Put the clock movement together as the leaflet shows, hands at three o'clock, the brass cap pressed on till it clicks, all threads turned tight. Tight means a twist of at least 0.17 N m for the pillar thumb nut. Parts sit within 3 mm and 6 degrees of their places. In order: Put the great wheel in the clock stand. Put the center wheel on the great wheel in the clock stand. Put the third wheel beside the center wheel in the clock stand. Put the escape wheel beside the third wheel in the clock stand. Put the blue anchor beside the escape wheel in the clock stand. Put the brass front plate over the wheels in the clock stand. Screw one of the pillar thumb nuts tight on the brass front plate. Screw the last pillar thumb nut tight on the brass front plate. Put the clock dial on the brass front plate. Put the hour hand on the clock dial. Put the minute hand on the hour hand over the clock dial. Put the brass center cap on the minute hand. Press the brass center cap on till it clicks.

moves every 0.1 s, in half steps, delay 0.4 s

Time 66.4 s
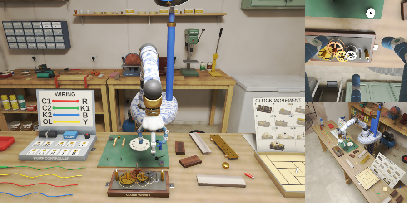C522 R500622430500600500589500454090t500443647i545526647m457525647e494531508

R516504566503488500500t500512500i489494500m511494500
R517506568500488500500t500512500i489493500m511494500
R514510567500488500500t500513500i488493500m510494500
R513516566503488500500t500513499i494497499m505497499
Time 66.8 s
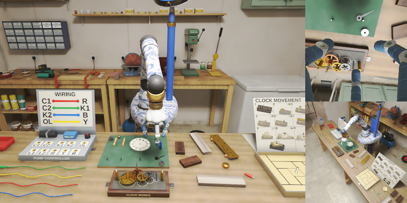C522 R503622442500600499592500460069t500451647i536520647m467519647e495525516

R514524560503490500500t500513499i494497499m504498499
R514532557502490499500t500505500
R512538551500490500500t500502499i493496498m507496498
R509542541500492500500t500501500i499499500m501499500
